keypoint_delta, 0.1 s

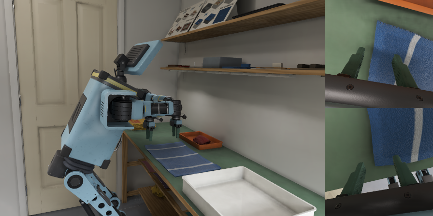R -75 483 1519, 1 100 -7, 38 -6 -92, 52. L 118 479 1595, 3 100 -7, 40 -7 -92, 52. Base. Camera 1341, 1 17 99, 100 -4 0

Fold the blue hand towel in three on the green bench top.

R506526500504500502504500502 L508529503501500500501500500 B500500500
